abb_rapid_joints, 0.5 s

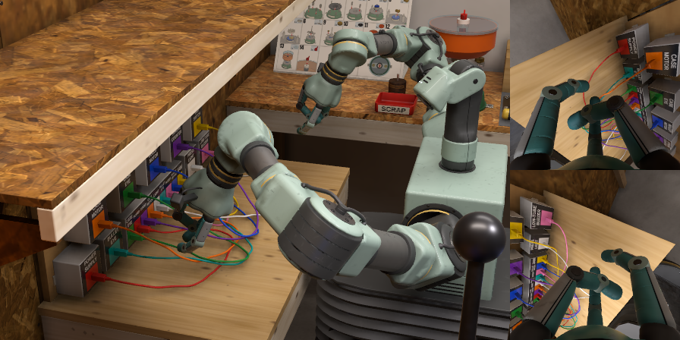R joints 146 64 -111 130 -116 109 37, 412 -317 134, 49 -9 -87, -85 15 -50, 29, tips 0 28 102, 17 10 146, -17 10 146. L joints 147 57 -119 119 -110 93 38, 472 300 145, 52 2 -85, 84 14 52, 29, tips 0 -28 102, 16 -9 146, -17 -10 147. Torso joints 47. Base. Camera -33 1433 846, 28 -86 -42, -95 -30 -1
T_ROB_R: MoveAbsJ [146.4,63.6,-111.0,129.6,-116.3,108.8,37.5], vmax, fine, tool0;
T_ROB_R: g_MoveTo 29.2;
T_ROB_R: Set_thumb [0.0,28.4,102.2];
T_ROB_R: Set_index [16.9,9.8,146.5];
T_ROB_R: Set_middle [-17.2,9.9,146.2];
T_ROB_L: MoveAbsJ [147.4,57.3,-119.5,119.5,-109.9,93.0,37.8], vmax, fine, tool0;
T_ROB_L: g_MoveTo 28.6;
T_ROB_L: Set_thumb [0.0,-28.5,102.3];
T_ROB_L: Set_index [16.3,-9.2,146.1];
T_ROB_L: Set_middle [-17.0,-9.8,147.0];
Set_torso [46.7];
Set_base [0.0,0.0,0.0];

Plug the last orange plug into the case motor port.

T_ROB_R: MoveAbsJ [146.3,63.5,-111.0,129.5,-116.3,108.8,37.4], vmax, fine, tool0;
T_ROB_R: g_MoveTo 29.3;
T_ROB_R: Set_thumb [0.0,28.2,101.5];
T_ROB_R: Set_index [17.5,9.7,145.8];
T_ROB_R: Set_middle [-17.9,9.6,145.8];
T_ROB_L: MoveAbsJ [150.1,62.4,-115.6,129.9,-114.2,106.0,39.2], vmax, fine, tool0;
T_ROB_L: g_MoveTo 28.3;
T_ROB_L: Set_thumb [0.0,-28.4,102.4];
T_ROB_L: Set_index [16.3,-9.1,146.1];
T_ROB_L: Set_middle [-16.9,-9.8,147.0];
Set_base [0.1,0.0,0.0];
